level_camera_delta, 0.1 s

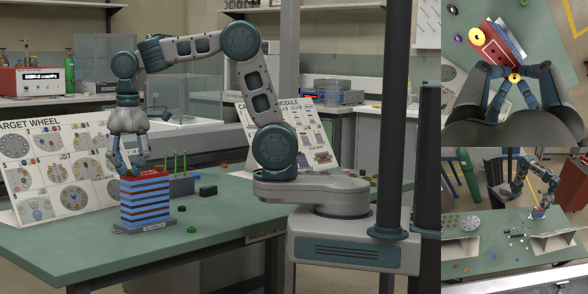R -230 319 1582, 0 100 0, -65 0 -76, 24, tips 0 -21 156, 23 0 157, 0 22 157, -22 0 157. Base. Camera 1342, 0 16 99, 100 -1 0

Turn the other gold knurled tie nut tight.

R500501500500446500499t500500500i500500500m500500500r500500500 B500500500
